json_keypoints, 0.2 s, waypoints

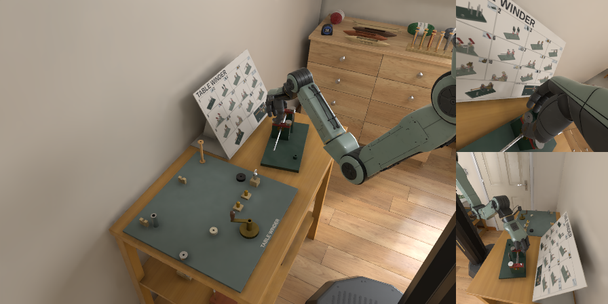R 563 -400 124, 0 0 -100, 60 -80 0, 35, tips 19 29 149, 31 83 150, 8 84 150, -13 49 79. Base. Camera 332 761 976, 26 -70 -66, -94 -34 -2
{"arm": {"points": [562.9, -399.9, 244.0, 546.5, -378.1, 123.9, 579.4, -421.9, 124.0], "thumb": [19.1, 29.4, 148.7], "index": [30.8, 82.8, 149.9], "middle": [8.1, 83.7, 149.9], "ring": [-13.3, 48.6, 79.5]}, "base": [0.0, 0.0, 0.000]}

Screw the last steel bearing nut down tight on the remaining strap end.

{"arm": {"points": [563.1, -400.2, 272.0, 546.9, -378.6, 151.9, 579.5, -422.1, 152.0], "thumb": [19.4, 29.0, 149.1], "index": [31.0, 82.2, 149.9], "middle": [8.0, 83.8, 149.8], "ring": [-13.8, 48.1, 79.7]}, "base": [0.1, 0.0, 0.000]}
